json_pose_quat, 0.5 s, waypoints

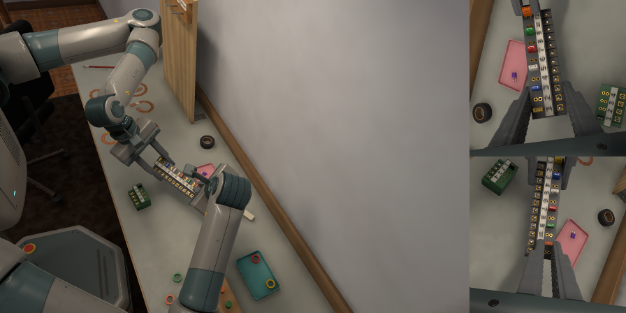R 558 -94 129, -6 62 -78, 77 52 36, 11. L 477 8 113, 48 -9 -87, -76 -54 -36, 45. Camera 397 -590 862, 30 59 -75, 94 -33 12
{"right": {"position": [0.558, -0.094, 0.129], "rotation": [0.165, -0.394, -0.857, -0.287], "gripper": 0.011}, "left": {"position": [0.477, 0.008, 0.113], "rotation": [0.079, -0.844, 0.475, -0.238], "gripper": 0.045}}

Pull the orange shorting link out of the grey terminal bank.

{"right": {"position": [0.553, -0.103, 0.152], "rotation": [0.104, -0.412, -0.867, -0.259], "gripper": 0.000}, "left": {"position": [0.477, 0.008, 0.112], "rotation": [0.080, -0.844, 0.475, -0.235], "gripper": 0.035}}
